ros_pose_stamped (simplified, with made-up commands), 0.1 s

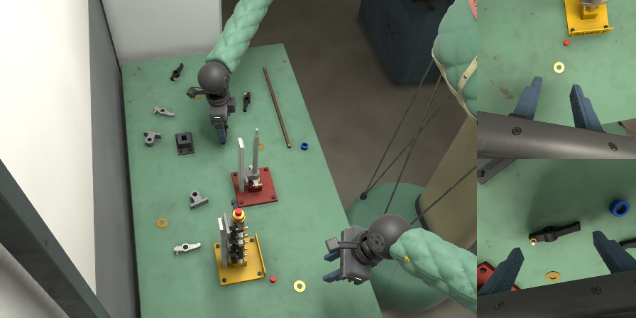R 706 -210 813, -13 3 -99, -28 -96 0, 96. L 566 348 941, 40 -15 -90, -34 -94 0, 40. Base. Camera 856 728 1981, -12 -56 -82, -98 20 0
right_pose: {position: {x: 0.7060, y: -0.2100, z: 0.8132}, orientation: {x: -0.988, y: 0.142, z: 0.065, w: 0.007}}
right_gripper: {position: 0.0961}
left_pose: {position: {x: 0.5655, y: 0.3482, z: 0.9409}, orientation: {x: 0.961, y: -0.170, z: 0.215, w: 0.040}}
left_gripper: {position: 0.0399}
base: {forward: 0.0000, left: 0.0000, turn_left: 0.000}

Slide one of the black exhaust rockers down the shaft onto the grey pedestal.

right_pose: {position: {x: 0.7108, y: -0.2113, z: 0.8055}, orientation: {x: -0.960, y: 0.146, z: 0.237, w: 0.034}}
right_gripper: {position: 0.0958}
left_pose: {position: {x: 0.5656, y: 0.3484, z: 0.9408}, orientation: {x: 0.961, y: -0.170, z: 0.215, w: 0.041}}
base: {forward: 0.0000, left: -0.0001, turn_left: 0.000}
